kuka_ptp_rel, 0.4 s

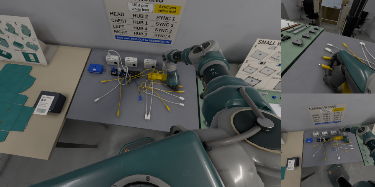R joints 62 33 -121 39 -67 88 41, 399 -386 -4, -22 -41 -88, -88 48 0, 1, tips 18 35 106, 18 59 108, 6 43 74, -10 40 66, -21 39 59. Torso joints 842. Base. Head -18 65. Camera 111 -23 741, 39 -13 -91, -31 -95 0

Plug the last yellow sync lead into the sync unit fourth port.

GRIP(0.0)
SET_thumb({thumb_x 0.7, thumb_y 2.7, thumb_z -2.9})
SET_index({index_x 0.3, index_y -2.2, index_z -2.8})
SET_middle({middle_x 0.3, middle_y -0.3, middle_z -3.4})
SET_ring({ring_x 0.1, ring_y 0.1, ring_z -3.0})
SET_little({little_x 0.3, little_y -0.2, little_z -1.6})
